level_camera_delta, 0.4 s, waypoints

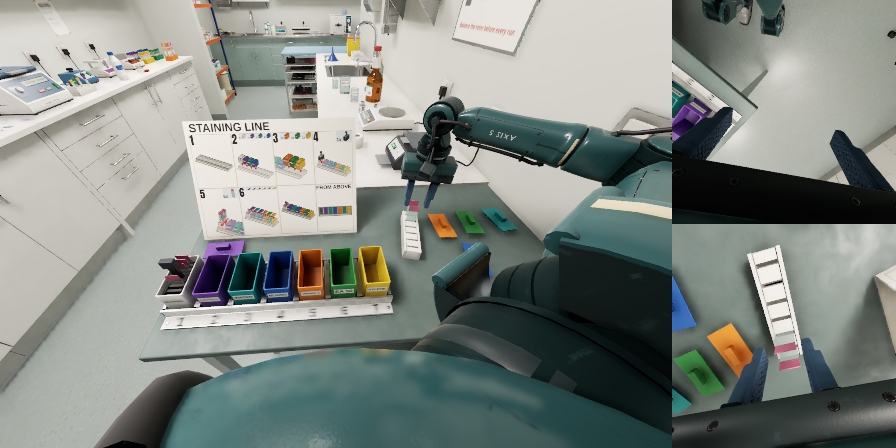R 210 366 455, 0 100 -3, -98 0 19, 38. L -359 191 0, 0 100 0, -82 0 -57, 110. Base. Head -34 45. Camera 468, 0 70 71, 100 0 0

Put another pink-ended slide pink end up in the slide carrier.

R501521500500499499500 B500500500
